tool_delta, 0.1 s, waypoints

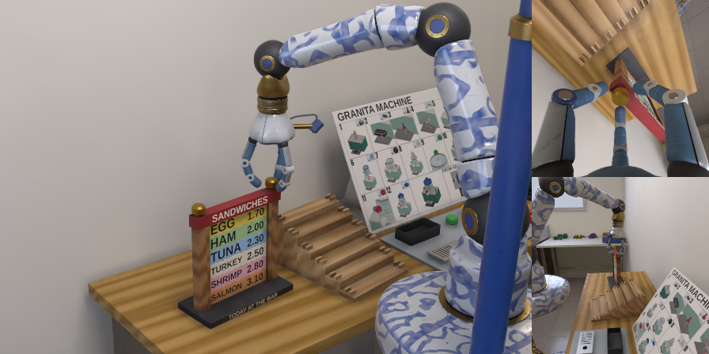R 19 623 1490, 1 100 -1, -42 -1 -91, 42, tips 0 -29 147, 25 15 146, -25 14 146. Base. Camera 865, 0 38 92, 100 -1 0

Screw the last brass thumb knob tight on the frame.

R500501499500500466501t500500500i500500500m500500500 B500499500
